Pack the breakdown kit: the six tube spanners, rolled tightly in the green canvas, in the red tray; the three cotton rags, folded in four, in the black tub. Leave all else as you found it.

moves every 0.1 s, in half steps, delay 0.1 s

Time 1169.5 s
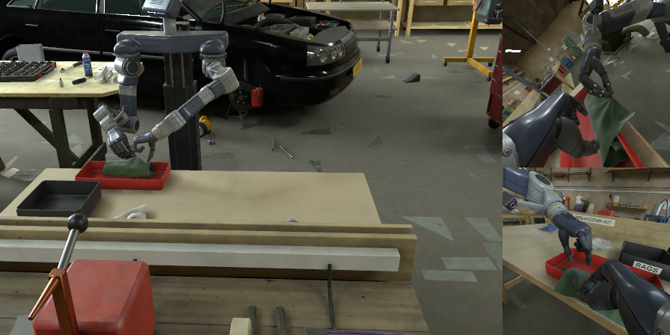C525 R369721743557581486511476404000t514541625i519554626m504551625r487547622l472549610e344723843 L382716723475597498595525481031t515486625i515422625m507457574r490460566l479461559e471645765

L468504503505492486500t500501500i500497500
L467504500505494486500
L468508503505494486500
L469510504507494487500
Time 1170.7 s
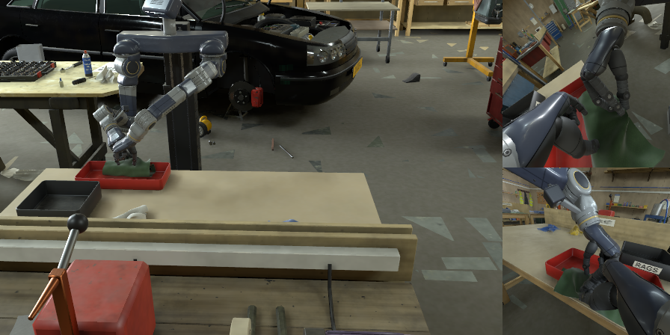C525 R369721743557581486511476404000t514541625i519554626m504551625r487547622l472549610e344723843 L367723724501599510600500494033t515486625i515420625m507457574r490460566l479461560e444645764

hold
hold
L503500503
L502502504497500500500
L502504504494500500500
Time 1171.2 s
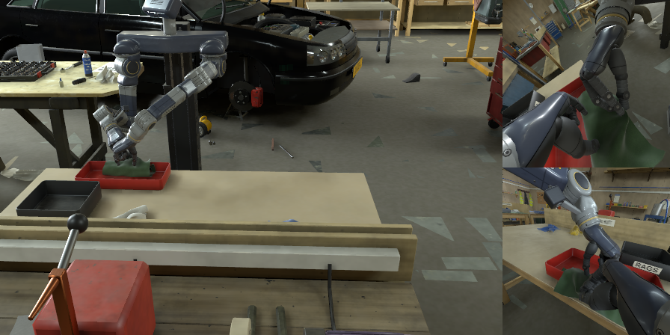C525 R369721743557581486510476404000t514541625i519554626m504551625r487547622l472549610e344723843 L367724724501600509600500494033t515486625i515419625m507457574r490460566l479461560e444645764

L503502503
L503500503
L503500503499500501500
hold
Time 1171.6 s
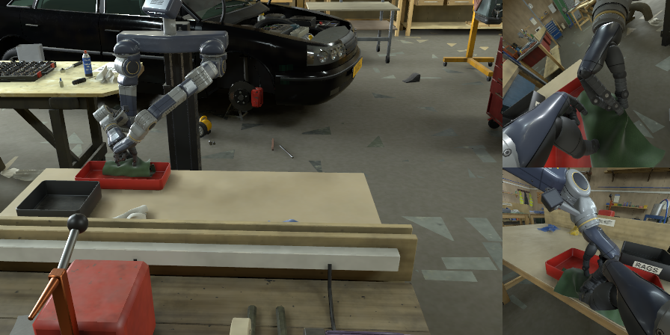C525 R369721743557581486510476404000t514541625i519554626m504551625r487547622l472549610e344723843 L367724724500600507600500494033t515486625i515419625m507457574r490460566l479461560e445644764

Li499501500
hold
L500500503
L500502503
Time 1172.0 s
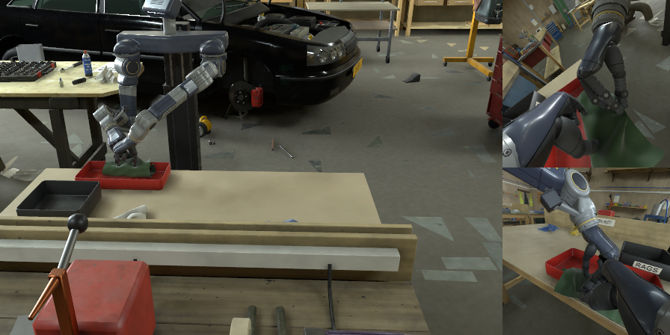C525 R369721743557581486510476404000t514541625i519554626m504551625r487547622l472549610e344723843 L367724724500600507600500494033t515486625i515420625m507457574r490460566l479461560e446645764

L501504501
L503504503
hold
Li501500500
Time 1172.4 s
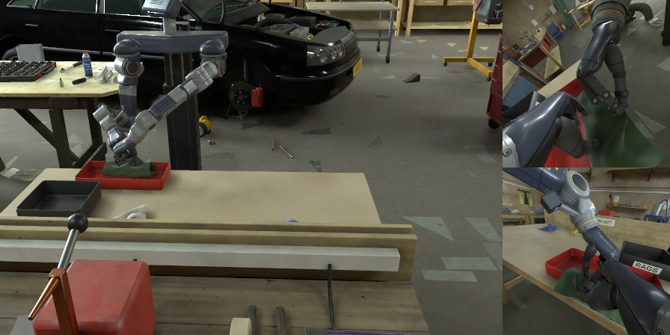C525 R369721743557581486510476404000t514541625i519554626m504551625r487547622l472549610e344723843 L367725724500600507600501494033t515486625i515420625m507457574r490460566l479461560e446645764

L501504501t500501499
hold
L503504503
L503504503
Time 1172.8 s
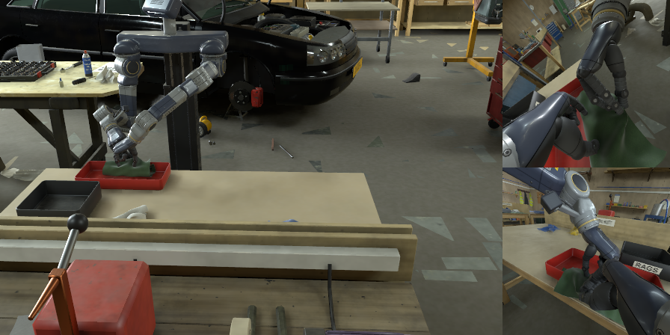C525 R369721743557581486511476404000t514541625i519554626m504551625r487547622l472549610e344723843 L367725724500600507600501494033t515487624i516420625m507457574r490460566l479461560e445645764

Li499499500
hold
hold
hold
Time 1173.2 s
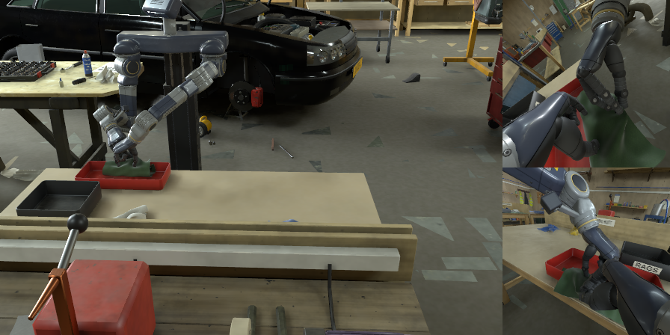C525 R369721743557581486511476404000t514541625i519554626m504551625r487547622l472549610e344723843 L367725724500600507600501494033t515487624i515420625m507457574r490460566l479461560e446645764

hold
Lt499500501
Lt499499501
hold
